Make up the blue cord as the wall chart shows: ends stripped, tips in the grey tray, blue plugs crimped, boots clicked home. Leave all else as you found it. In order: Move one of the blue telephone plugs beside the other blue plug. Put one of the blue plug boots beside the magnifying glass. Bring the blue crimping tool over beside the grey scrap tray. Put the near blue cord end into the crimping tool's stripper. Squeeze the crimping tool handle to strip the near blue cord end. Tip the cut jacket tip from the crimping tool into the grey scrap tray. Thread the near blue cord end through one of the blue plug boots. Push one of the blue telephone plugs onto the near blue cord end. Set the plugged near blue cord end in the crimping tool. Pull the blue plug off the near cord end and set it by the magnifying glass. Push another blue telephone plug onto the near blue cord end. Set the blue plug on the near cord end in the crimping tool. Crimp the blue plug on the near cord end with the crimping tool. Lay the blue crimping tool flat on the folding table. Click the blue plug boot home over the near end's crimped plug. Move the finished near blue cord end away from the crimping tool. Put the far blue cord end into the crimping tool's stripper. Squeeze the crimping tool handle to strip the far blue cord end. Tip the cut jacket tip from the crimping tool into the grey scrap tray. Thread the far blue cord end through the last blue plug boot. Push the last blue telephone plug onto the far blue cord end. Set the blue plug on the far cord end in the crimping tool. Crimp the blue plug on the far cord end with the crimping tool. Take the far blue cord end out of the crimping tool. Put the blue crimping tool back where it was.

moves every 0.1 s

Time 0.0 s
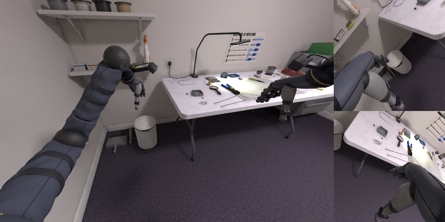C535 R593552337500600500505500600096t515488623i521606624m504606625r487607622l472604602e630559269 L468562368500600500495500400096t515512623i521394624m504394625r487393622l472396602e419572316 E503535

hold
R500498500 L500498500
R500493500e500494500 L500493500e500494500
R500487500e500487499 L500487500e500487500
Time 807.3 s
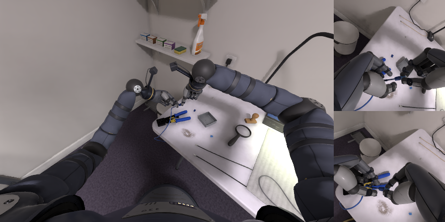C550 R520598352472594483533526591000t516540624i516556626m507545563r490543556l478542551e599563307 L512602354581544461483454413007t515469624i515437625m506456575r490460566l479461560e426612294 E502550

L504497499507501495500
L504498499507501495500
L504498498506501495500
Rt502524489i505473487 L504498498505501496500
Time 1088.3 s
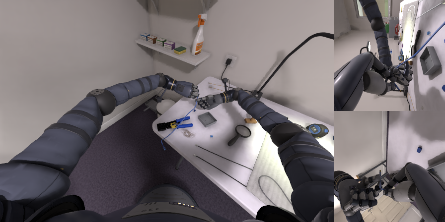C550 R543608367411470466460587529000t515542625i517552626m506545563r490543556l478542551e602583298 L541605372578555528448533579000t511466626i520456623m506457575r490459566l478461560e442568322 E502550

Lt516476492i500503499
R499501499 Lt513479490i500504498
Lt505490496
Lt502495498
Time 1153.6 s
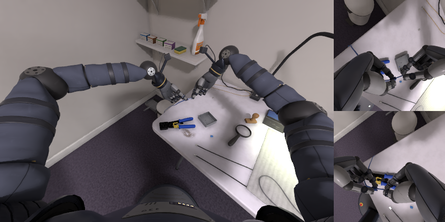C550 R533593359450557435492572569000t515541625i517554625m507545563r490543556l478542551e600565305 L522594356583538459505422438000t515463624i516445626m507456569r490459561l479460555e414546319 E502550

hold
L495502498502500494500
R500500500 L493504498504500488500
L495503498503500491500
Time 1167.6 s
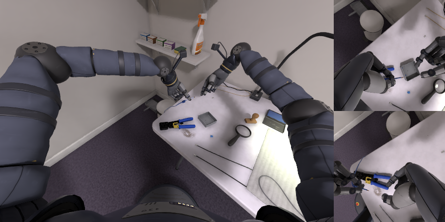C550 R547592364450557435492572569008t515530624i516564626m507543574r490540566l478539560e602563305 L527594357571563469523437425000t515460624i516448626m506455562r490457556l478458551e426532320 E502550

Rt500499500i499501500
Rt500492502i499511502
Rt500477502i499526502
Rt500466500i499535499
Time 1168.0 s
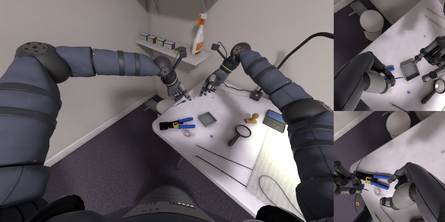C550 R547592364450557435492572569034t515514627i514584628m507543574r490540566l478539560e602563305 L527594357571563469523437425000t515460624i516448626m506455562r490457556l478458551e426532320 E502550

Rt501468497i501529496 Lt505489496i502511496
hold
hold
Rt500497499
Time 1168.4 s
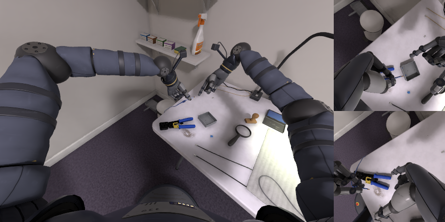C550 R547592364450557435492572569070t516489623i515606624m507543574r490540566l478539560e602563305 L527594357571563469523437425000t517459624i517447626m506455562r490457556l478458551e426532320 E502550

hold
Lt502489496
R506503495504500498500t500512501i500486502 L499500500497499497500
R516509486510498494500t500516500i500483499 L497501500493497491500
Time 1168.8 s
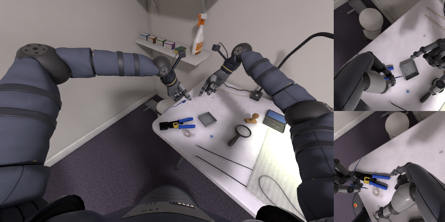C550 R549594363452561437493569572059t516496624i515596625m507543574r490540566l478539560e603563304 L527594357574559468521434428000t516459624i517447626m506455562r490457556l478458551e425533320 E502550

R521514478514497491500t500514497i500485495 L496501500490495486500
R518517473515497490500t500510492i500488485e535503467 L496501500489494485500
R514520470515497491500t500512484i500489485e533502465 L496501500489493486500
R512521469515497491500t500510486i501490490 L497501500489493486500
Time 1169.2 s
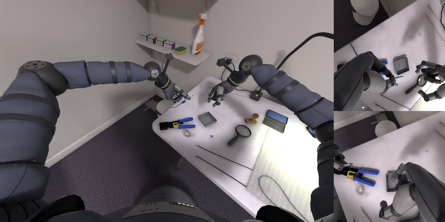C550 R557603352465580451498551586032t516513612i516578609m507543574r490540566l478539560e618565290 L525594357587536468512420441000t516459624i517447626m506455562r490457556l478458551e417542320 E502550

R510523469515497490500t500511491i501490497 L497501499489493486500
R509524470515497490500t501510497i501490499 L497501499489493486500
R508525472515497491500t502511499i501495499 L497501500489493486500
R507527472515497491500t501507500i500497500 L497501500489493486500
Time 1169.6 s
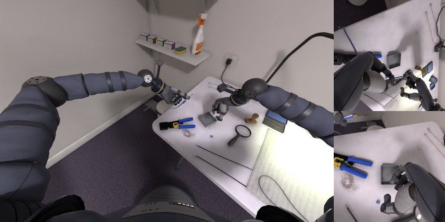C550 R562614340479593471501530595014t517526606i517568607m507543574r490540566l478539560e628566275 L525594357596512473499410456000t516459624i517447626m506455562r490457556l478458551e411553317 E502550

R506529474515497490500t499497499i500498499m500500499l501500499 L497501499489493487500
R505531476515497490500t499495500i500497500m499500500l501500500 L497501499488493487500
R503533480515496490500t500501500 L498501498488493487500
R502536485515496490500t501503500 L498502498488492487500
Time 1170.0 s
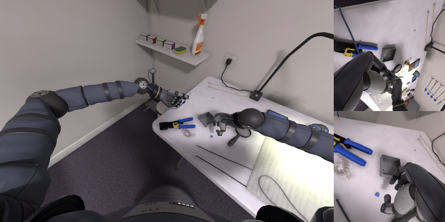C550 R564628331495600492498508600014t517525607i517565608m506543574r490540566l479539560e633568263 L524593357598489484485405472000t516459624i517447626m506455562r490457556l478458551e406563314 E502550

R501528491512498493500t501504500 L498501498488492488500
R500513496506499497500t500501500i500498500 L497501499488492488500
Rt500503499i501496499m500500499r500500499l500500499 L498501499488492488500
Rt500500499i500499500m501500500r500500501l500499500 L498501498488493488500t500490496i502513495
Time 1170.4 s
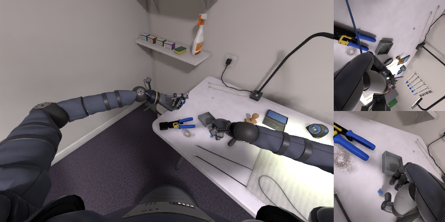C550 R564634330499600500497500600009t517528606i518563607m506543573r490540565l479539559e633571261 L523593357595470500470405487000t516459624i517447626m506455562r490457556l478458551e403572310 E502550

Rt500503499i500498499m500500499r500500499l500500499 L498501497488492488500
Rt500501501i499502501m500500501r500500501l500500501 L499501497487492488500
L499500497487492488500
L499500498487492489500
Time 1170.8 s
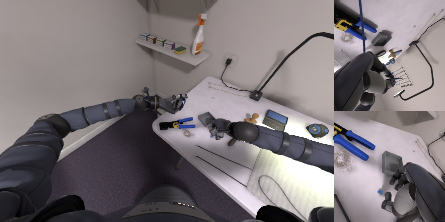C550 R564634330500600500497500600009t517530606i517564608m506543574r490540566l479539560e633571261 L522592357588455519455411500000t514460624i517448626m506455562r490457556l478458551e401581306 E502550

L499500497487492489500
L499500497487492489500
L499500497487492490500
L499499497486492490500
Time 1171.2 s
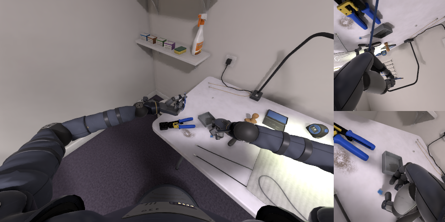C550 R565634330500600500497500600009t517530607i517565608m506543574r490540566l479539560e633571261 L521592356577448538441420511000t514460624i517448626m506455562r490457556l478458551e401589301 E502550

L499499496486492490500
L500499496486492491500
L500499496485492493500
L500499496484491494500
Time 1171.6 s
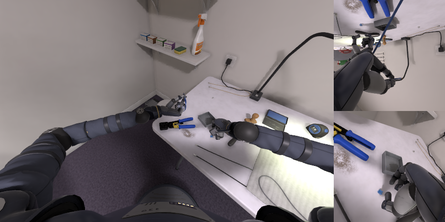C550 R565634330500600500497500600009t517530607i517565608m506543574r490540566l479539560e633571261 L520592355564451559430432520000t514460624i517448626m506455562r490457556l478458551e401592298 E502550

L499499497488493496500
L499499499494497498500
R500500500
L500500500
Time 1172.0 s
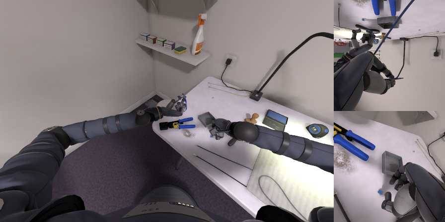C550 R565634330500600500497500600009t517530607i517565608m506543574r490540566l479539560e633571261 L520592355560454566427436522000t514460624i517448626m506455562r490457556l478458551e400591299 E502550

hold
hold
L500500499496498500500
L500499498489494498500
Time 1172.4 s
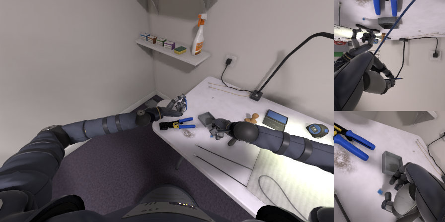C550 R565634330500600500497500600009t517530607i517565608m506543574r490540566l479539560e633571261 L520592355558457569426437523000t514460624i517448626m506455562r490457556l478458551e400590300 E502550

L500498497484492497500
L500498496483492498500e502487509
L500498496483492499500
L500499497483491499500
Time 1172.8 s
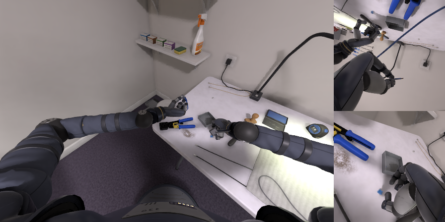C550 R565634330500600500497500600009t517530607i517565608m506543574r490540566l479539560e633571261 L519592354549473583421445528000t514460624i517448626m506455562r490457556l478458551e401585303 E502550

L501498497483491499500
L501498497483491499500
L501498497484491499500
L501498498484491500500
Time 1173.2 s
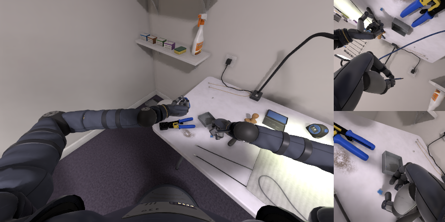C550 R565634330500600500497500600009t517530607i517565608m506543574r490540566l479539560e633571261 L519592354535497594416454529000t514460624i517448626m506455562r490457556l478458551e404580308 E502550

R500500500 L502497498483491500500
L502498498483491499500
L502498498484490499500
L501498499484490500500
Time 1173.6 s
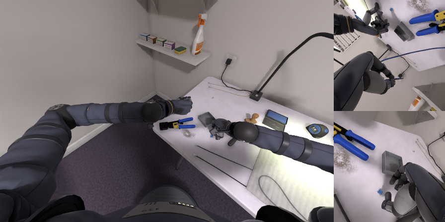C550 R565634330500600500497500600009t517530607i517565608m506543574r490540566l479539560e633571261 L520592353521521596412462528000t514460624i517448626m506455562r490457556l478458551e410576312 E502550

L501498499484490500500
L501498500484490500500
L502499499484490499500
L502498499484490499500
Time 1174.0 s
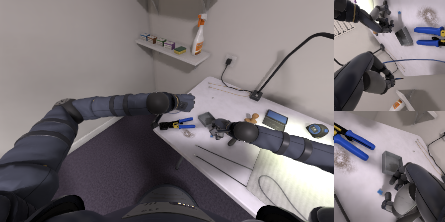C550 R565634330500600500497500600009t517530607i517565608m506543574r490540566l479539560e633571261 L519593352507543590408469522000t514460624i517448626m506455562r490457556l478458551e416573316 E502550

L501498500484490500500
L502499500484489500500
L502499500484489499500
L502499500485489499500
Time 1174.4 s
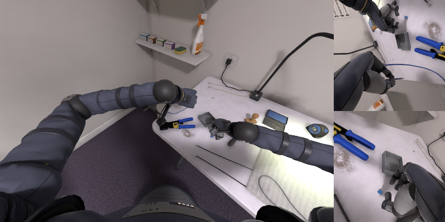C550 R565634330500600500497500600009t517530607i517565608m506543574r490540566l479539560e632571261 L520593352494564577404474514000t514460624i517448626m506455562r490457556l478458551e422571319 E502550

L501499500485489499500
L501499500485488499500
L501499500486488499500
L502500500486488498500e512494504
